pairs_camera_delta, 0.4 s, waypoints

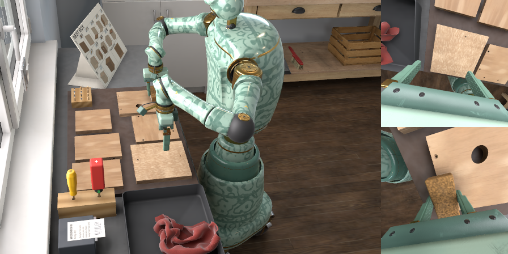R -160 -161 2147, -3 80 60, -98 10 -18, 54. L -96 36 1663, -6 80 59, -19 -59 78, 110. Base. Camera 1215, 6 -80 -59

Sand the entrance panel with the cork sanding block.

R: position x=+11 y=+2 z=-12 rotation rx=-0.2 ry=-0.7 rz=+0.8 grip=-10 | L: position x=-1 y=+0 z=+0 rotation rx=+0.0 ry=+0.1 rz=-0.1 | base forward=+0 left=+0 turn_left=+0.0
